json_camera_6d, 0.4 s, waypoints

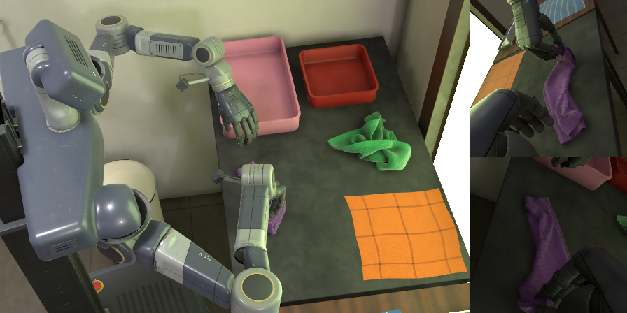R 63 142 1638, -1 79 62, 27 -59 76, 0, tips 15 36 125, 21 51 126, 4 50 125, -12 47 122, -27 48 109. L -1 -59 1753, 9 67 74, -54 -59 60, 54, tips 15 -13 124, 21 -81 125, 4 -81 125, -13 -82 122, -28 -83 109. Base. Camera 1429, -5 -62 -78
{"right": {"position": [0.063, 0.142, 1.638], "rotation": [-0.962, -0.178, 0.206, 0.272, -0.593, 0.758], "gripper": 0.000, "thumb": [0.015, 0.036, 0.125], "index": [0.021, 0.051, 0.126], "middle": [0.004, 0.050, 0.125], "ring": [-0.012, 0.047, 0.122], "little": [-0.027, 0.048, 0.109]}, "left": {"position": [-0.001, -0.059, 1.753], "rotation": [-0.834, 0.455, -0.311, -0.544, -0.590, 0.597], "gripper": 0.054, "thumb": [0.015, -0.013, 0.124], "index": [0.021, -0.081, 0.125], "middle": [0.004, -0.081, 0.125], "ring": [-0.013, -0.082, 0.122], "little": [-0.028, -0.083, 0.109]}, "base": [0.000, 0.000, 0.000]}

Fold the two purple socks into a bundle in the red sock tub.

{"right": {"position": [0.070, 0.113, 1.672], "rotation": [-0.992, -0.053, 0.111, 0.123, -0.396, 0.910], "gripper": 0.000, "thumb": [0.019, 0.069, 0.108], "index": [0.019, 0.031, 0.117], "middle": [0.005, 0.041, 0.121], "ring": [-0.012, 0.048, 0.122], "little": [-0.027, 0.049, 0.109]}, "left": {"position": [-0.001, -0.059, 1.752], "rotation": [-0.834, 0.456, -0.310, -0.544, -0.590, 0.597], "gripper": 0.053, "thumb": [0.015, -0.013, 0.125], "index": [0.021, -0.081, 0.125], "middle": [0.004, -0.081, 0.125], "ring": [-0.013, -0.082, 0.122], "little": [-0.028, -0.084, 0.109]}, "base": [0.000, 0.000, 0.000]}
